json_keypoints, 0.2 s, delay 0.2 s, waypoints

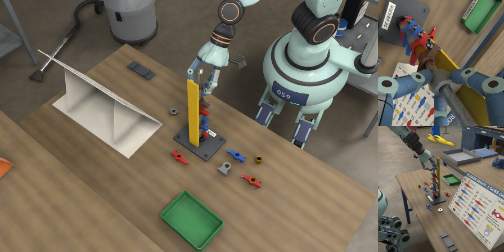R 381 -196 279, 53 -8 -84, 84 -11 54, 28, tips 0 -22 147, 19 11 146, -19 10 146. Base. Camera 1076 217 1171, -49 -33 -80, -53 85 -2
{"arm": {"points": [317.0, -187.1, 379.7, 361.0, -193.7, 265.8, 400.8, -199.1, 291.5], "thumb": [0.0, -21.9, 146.6], "index": [19.2, 10.9, 146.2], "middle": [-19.1, 10.1, 146.0]}, "base": [0.0, 0.0, 0.000]}

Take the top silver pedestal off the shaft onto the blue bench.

{"arm": {"points": [342.3, -190.4, 426.9, 368.3, -193.7, 308.7, 398.7, -197.6, 320.0], "thumb": [0.0, -15.1, 143.7], "index": [9.5, 5.9, 142.4], "middle": [-10.0, 7.1, 142.9]}, "base": [0.4, 0.3, 0.000]}
